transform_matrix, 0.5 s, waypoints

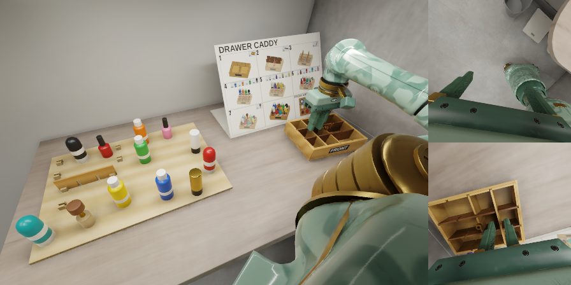R 223 -661 901, 1 0 -100, 59 80 0, 20. L 362 317 997, 0 1 -100, -18 -98 -1, 110. Base. Head -52 42. Camera 158 -66 1286, 46 -58 -67, -78 -62 0
right matrix: -0.804 0.594 0.005 0.223 0.594 0.804 -0.001 -0.661 -0.005 0.002 -1.000 0.901; gripper: 0.020
left matrix: 0.984 -0.179 0.002 0.362 -0.179 -0.984 0.008 0.317 0.000 -0.008 -1.000 0.997; gripper: 0.110
base: 0.000 0.000 0.000
head: -0.899 0.733

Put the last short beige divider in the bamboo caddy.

right matrix: -0.696 0.718 0.000 0.271 0.718 0.696 -0.005 -0.598 -0.003 -0.003 -1.000 0.957; gripper: 0.024
left matrix: 0.984 -0.179 0.003 0.363 -0.179 -0.984 0.008 0.318 0.001 -0.008 -1.000 0.997
